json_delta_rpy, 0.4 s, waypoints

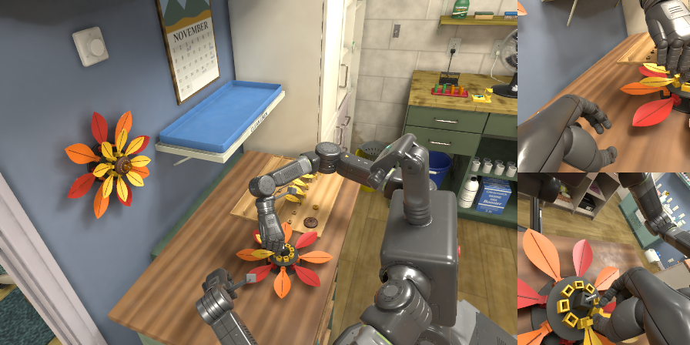R 468 61 68, 5 6 -100, -68 73 1, 5, tips 16 34 124, 16 62 125, 7 45 63, -10 43 56, -22 42 51. L 533 249 63, -8 -37 -93, -78 60 -17, 26, tips 15 -26 124, 24 -68 126, 6 -67 125, -10 -40 66, -21 -39 60. Base. Camera 145 752 920, 38 -73 -57, -90 -42 -6

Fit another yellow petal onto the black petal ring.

{"right": {"position": {"x": 0.6, "y": -34.0, "z": 24.8}, "rotation": {"roll": 0.2, "pitch": -0.8, "yaw": -13.4}, "grip": 0.07, "thumb": {"thumb_x": -0.7, "thumb_y": -2.4, "thumb_z": 0.1}, "index": {"index_x": 0.0, "index_y": 1.1, "index_z": 1.0}, "middle": {"middle_x": 0.0, "middle_y": -1.1, "middle_z": 6.9}, "ring": {"ring_x": 0.0, "ring_y": -2.0, "ring_z": 6.0}, "little": {"little_x": 0.0, "little_y": -2.0, "little_z": 5.0}}, "left": {"position": {"x": -0.1, "y": 0.1, "z": 0.1}, "grip": 0.28, "thumb": {"thumb_x": 0.1, "thumb_y": -0.4, "thumb_z": -0.3}, "index": {"index_x": 0.1, "index_y": -0.1, "index_z": 0.2}, "middle": {"middle_x": 0.0, "middle_y": -0.1, "middle_z": 0.0}, "ring": {"ring_x": 0.0, "ring_y": -0.1, "ring_z": 0.3}, "little": {"little_x": 0.3, "little_y": -0.3, "little_z": 0.2}}, "base": {"forward": 0.2, "left": 0.0, "turn_left": 0.0}}
